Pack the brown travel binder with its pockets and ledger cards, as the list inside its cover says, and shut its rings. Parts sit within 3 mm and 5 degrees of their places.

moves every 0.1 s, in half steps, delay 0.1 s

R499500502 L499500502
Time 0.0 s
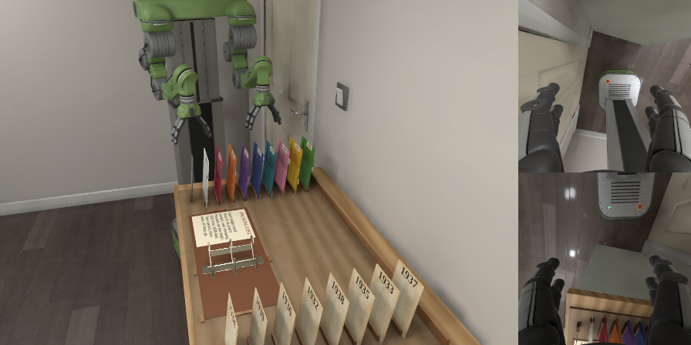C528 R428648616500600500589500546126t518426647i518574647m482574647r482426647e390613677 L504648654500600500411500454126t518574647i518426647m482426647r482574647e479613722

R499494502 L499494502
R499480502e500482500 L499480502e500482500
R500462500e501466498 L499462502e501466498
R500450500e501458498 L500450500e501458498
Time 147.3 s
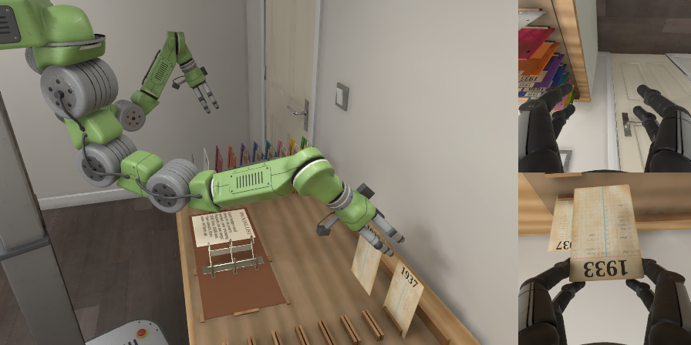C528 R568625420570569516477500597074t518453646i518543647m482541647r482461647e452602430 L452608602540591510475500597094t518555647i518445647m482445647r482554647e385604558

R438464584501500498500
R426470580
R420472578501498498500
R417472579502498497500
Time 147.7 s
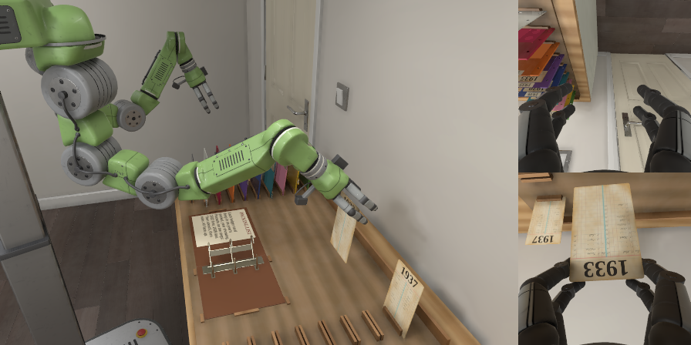C528 R557617437571569516478500597074t518453646i518543647m482541647r482461647e442605439 L452608602540591510475500597094t518555647i518445647m482445647r482554647e385604558

R420474578502498497500
R426476580
R438474584501498498500
R451474593501498496500
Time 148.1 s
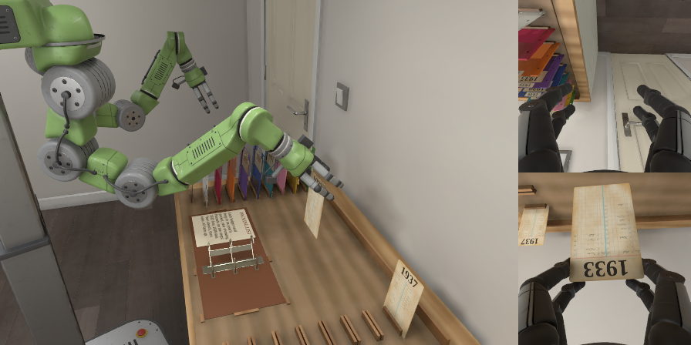C528 R540612454573567517477500597074t518453646i518543647m482541647r482461647e428608444 L452608602541591510475500597094t518555647i518445647m482445647r482554647e385604558

R467474598
R475474604501500498500
R474476606501500498500
R466476603502498497500
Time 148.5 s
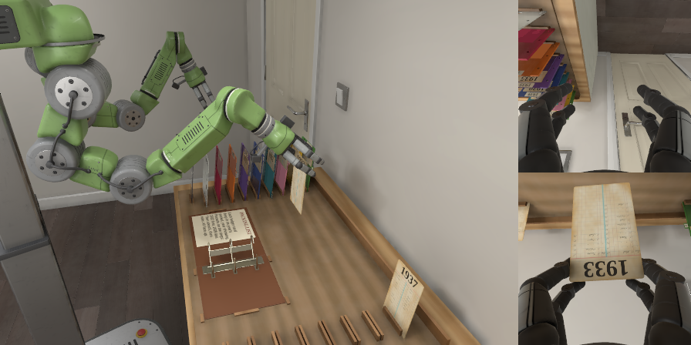C528 R533606474574565517477501597074t518453646i518543647m482541647r482461647e423607448 L452608603541591510475500597094t518555647i518445647m482445647r482554647e385604558

R460476601
R451478597501498498500
R443478594501500498500
R436480590502500497500
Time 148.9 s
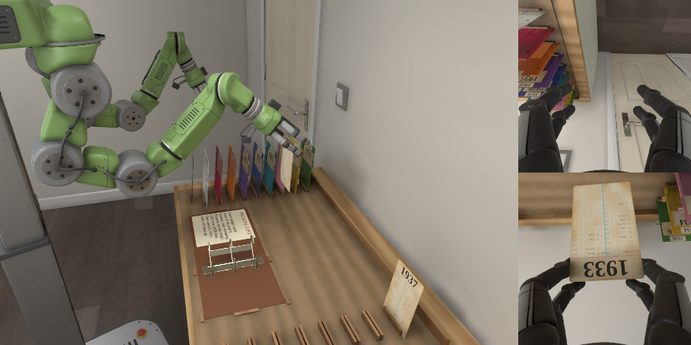C528 R525602496575564518477501597074t518453646i518543647m482541647r482461647e423606454 L452608603541591510475500597094t518555647i518445647m482445647r482554647e385604558

R433482585
R426482573501498498500
R417480555501498498500
R406480531
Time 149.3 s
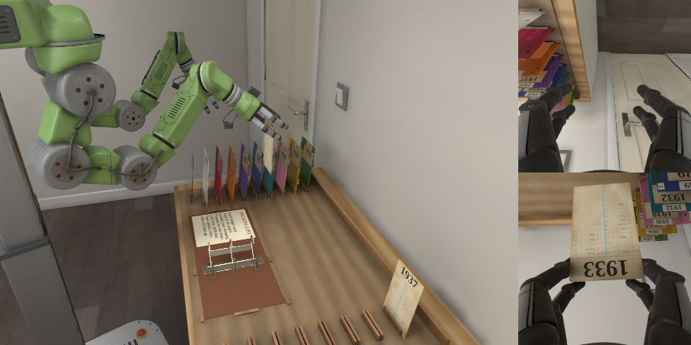C528 R511598514576562518477500597074t518453646i518543647m482541647r482461647e420605458 L452608603541591510475500597094t518555647i518445647m482445647r482554647e385604558

R396482511501500498500
R392482499
R391482493499500497500
R400484504
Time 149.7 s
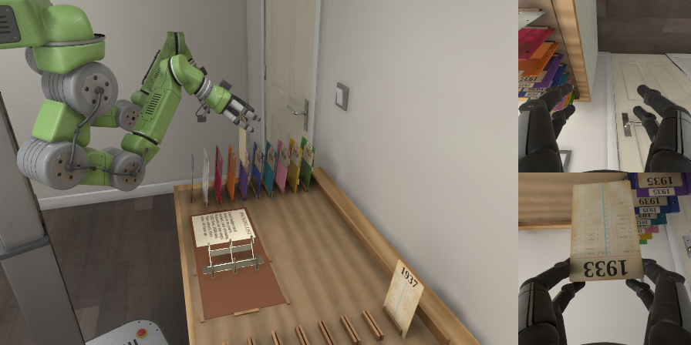C528 R490594518578560518477500597074t518453646i518543647m482541647r482461647e412605455 L452608603541591510475500597094t518555647i518445647m482445647r482554647e385604558

R415490525
R437496554
R456504579
R470514586
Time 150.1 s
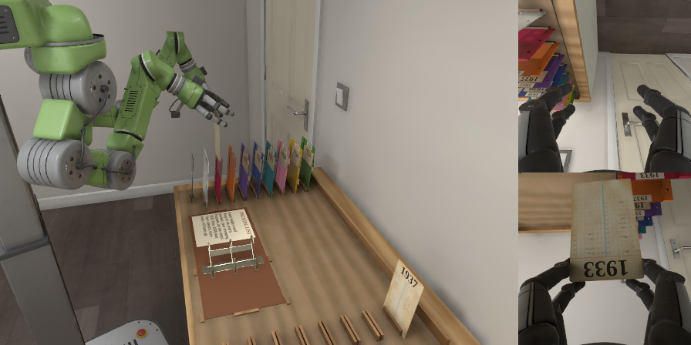C528 R472591523578559518477501597074t518453646i518543647m482541647r482461647e409603455 L451608602541591510475500597094t518555647i518445647m482445647r482554647e385604559

R479528577
R486542556
R494554530
R501560513
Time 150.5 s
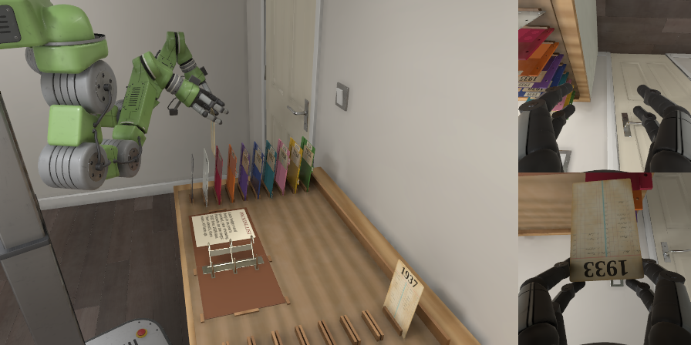C528 R468597540578560517478501597074t518453646i518543647m482541647r482461647e409602465 L452608603541591510475500597094t518555647i518445647m482445647r482554647e385604558

R506558502
R506546499
R504532498
R501518498
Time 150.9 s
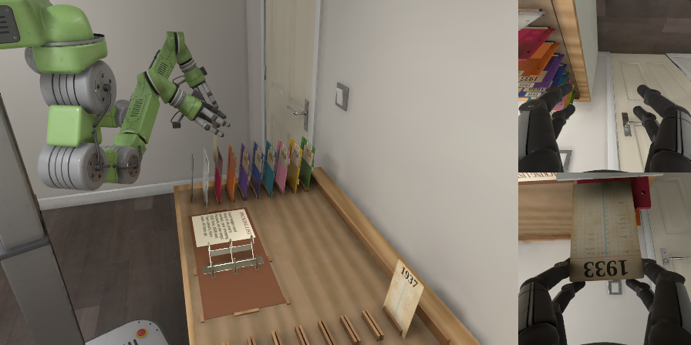C528 R469608542578560518477501597074t518453646i518543647m482541647r482461647e409605462 L451608603541591510475500597094t518555647i518445647m482445647r482554647e385604558

hold
hold
hold
R499498497
